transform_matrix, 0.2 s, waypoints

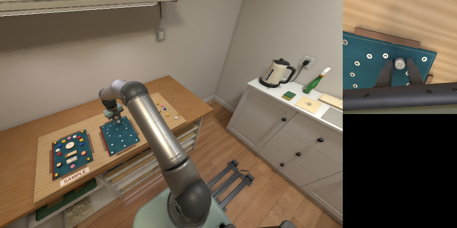R 687 92 36, 0 0 -100, 31 -95 0, 26. Base. Camera 0 105 700, 58 -39 -72, -56 -83 0
matrix: 0.951 0.309 -0.003 0.687 0.309 -0.951 0.001 0.092 -0.002 -0.002 -1.000 0.036; gripper: 0.026
base: 0.000 0.000 0.000

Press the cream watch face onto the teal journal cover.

matrix: 0.951 0.308 -0.004 0.687 0.308 -0.951 0.002 0.092 -0.003 -0.003 -1.000 0.049
